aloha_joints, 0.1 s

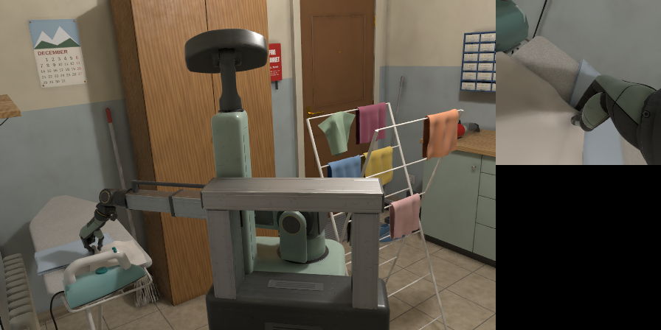R joints -77 88 190 190 22 -61 -56, 184 847 913, 15 2 -99, -56 83 -7, 1, tips 14 33 124, 17 53 123, 7 45 62, -10 43 56. Torso joints 644. Camera -1105 -122 1656, 93 23 -28, 22 -97 -7
[-1.340, 1.532, 0.190, 0.190, 0.382, -1.062, -0.981, 0.01, 0.014, 0.033, 0.124, 0.017, 0.053, 0.123, 0.007, 0.045, 0.062, -0.010, 0.043, 0.056, 0.644]

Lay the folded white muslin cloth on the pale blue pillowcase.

[-1.340, 1.527, 0.190, 0.190, 0.382, -1.059, -0.984, 0.00, 0.017, 0.053, 0.117, 0.019, 0.039, 0.117, 0.007, 0.044, 0.063, -0.010, 0.043, 0.056, 0.644]
